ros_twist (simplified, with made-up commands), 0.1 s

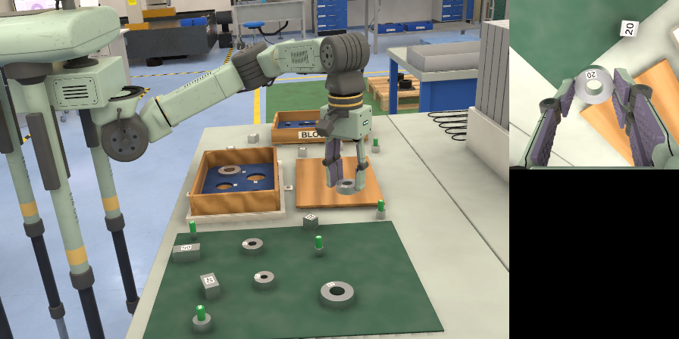R 732 -242 950, 1 0 -100, -76 65 -1, 45. Base. Camera 604 -1161 1357, -5 92 -38, 100 3 -8

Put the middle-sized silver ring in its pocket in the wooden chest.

twist: {linear: {x: -0.152, y: 0.180, z: 0.014}, angular: {x: 0.00, y: 0.00, z: 0.00}}
gripper: {position: 0.035}
cmd_vel: {linear: {x: 0.000, y: 0.000}, angular: {z: 0.00}}
